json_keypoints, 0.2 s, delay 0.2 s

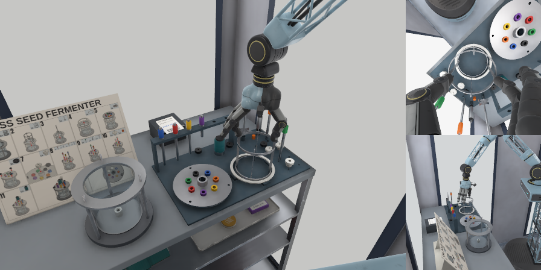R 701 1 173, -1 0 -100, 40 91 0, 91, tips 0 -57 176, 30 105 172, 0 57 178, -30 104 172. Camera 2 285 690, 81 -12 -58, -16 -99 -1
{"arm": {"points": [701.9, 0.3, 292.7, 678.8, -50.0, 172.6, 723.8, 51.6, 172.8], "thumb": [0.0, -57.2, 176.1], "index": [30.3, 104.7, 171.6], "middle": [0.0, 57.1, 178.2], "ring": [-30.3, 104.3, 171.9]}}

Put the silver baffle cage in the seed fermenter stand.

{"arm": {"points": [699.9, 7.6, 316.8, 679.9, -35.9, 196.7, 718.7, 52.0, 196.9], "thumb": [0.0, -36.9, 174.7], "index": [30.3, 94.8, 176.4], "middle": [0.0, 24.8, 174.0], "ring": [-30.3, 99.2, 174.9]}}
